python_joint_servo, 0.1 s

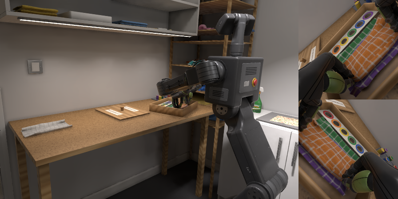R joints 32 38 -18 90 56 -74 -18, 547 -283 45, 1 0 -100, 84 55 1, 0, tips 16 41 125, 21 52 126, 2 47 124, -12 47 122, -28 49 110. L joints 68 -1 -87 84 31 -90 89, 487 -107 45, 0 0 -100, -100 -8 0, 0, tips 16 -40 125, 21 -52 126, 5 -49 125, -12 -47 122, -28 -49 110. Torso joints 463. Base. Camera -554 1084 453, 74 -64 -22, -65 -76 3
right.servo_j([0.551, 0.661, -0.309, 1.574, 0.969, -1.293, -0.314])
right.gripper.move(0.000)
right.move_thumb(0.016, 0.041, 0.125)
right.move_index(0.021, 0.052, 0.126)
right.move_middle(0.002, 0.047, 0.124)
right.move_ring(-0.012, 0.047, 0.122)
right.move_little(-0.028, 0.049, 0.110)
left.servo_j([1.191, -0.021, -1.526, 1.475, 0.536, -1.576, 1.562])
left.gripper.move(0.000)
left.move_thumb(0.016, -0.040, 0.125)
left.move_index(0.021, -0.052, 0.126)
left.move_middle(0.005, -0.049, 0.125)
left.move_ring(-0.012, -0.047, 0.122)
left.move_little(-0.028, -0.049, 0.110)
torso.move(0.463)
base.move(0.000, 0.000, 0.000)

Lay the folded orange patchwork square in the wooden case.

right.servo_j([0.553, 0.661, -0.309, 1.574, 0.969, -1.294, -0.314])
right.move_thumb(0.020, 0.074, 0.108)
right.move_index(0.019, 0.031, 0.116)
right.move_middle(0.004, 0.041, 0.120)
right.move_ring(-0.012, 0.049, 0.122)
right.move_little(-0.028, 0.050, 0.110)
left.servo_j([1.192, -0.021, -1.524, 1.475, 0.537, -1.578, 1.561])
left.move_thumb(0.019, -0.072, 0.108)
left.move_index(0.019, -0.032, 0.117)
left.move_middle(0.005, -0.042, 0.121)
left.move_ring(-0.013, -0.048, 0.122)
left.move_little(-0.028, -0.050, 0.110)
